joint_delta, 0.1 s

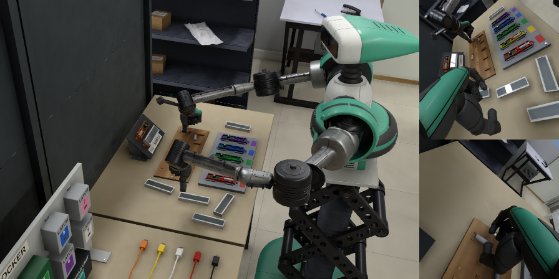R joints 75 2 -70 43 31 -109 123, 606 -125 863, 0 0 -100, 1 -100 0, 8, tips 18 31 106, 18 63 108, 6 43 74, -10 40 66, -21 39 60. L joints 98 70 -98 88 126 -69 -71, 491 311 959, 0 0 -100, -17 98 0, 25, tips 16 -19 106, 16 -74 108, 7 -44 74, -10 -40 66, -21 -39 59. Torso joints 265. Base. Camera 194 1429 1946, 16 -80 -57, -97 -24 6

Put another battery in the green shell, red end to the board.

R500496500490501503495501t500499500i499500500m500500500r500500500l500500499 L500500500500500500500501t500501500i500500500m500500500r500500500l500500500 B500500500
